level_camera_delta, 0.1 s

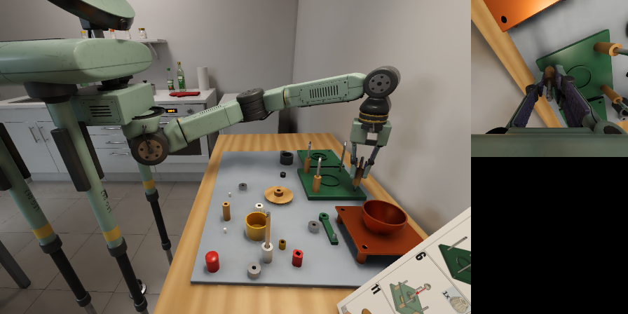R 346 328 537, 0 100 0, -89 0 45, 17. Base. Camera 429, -2 45 89, 100 4 0

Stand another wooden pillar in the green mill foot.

R500519500500500500491 B500500500
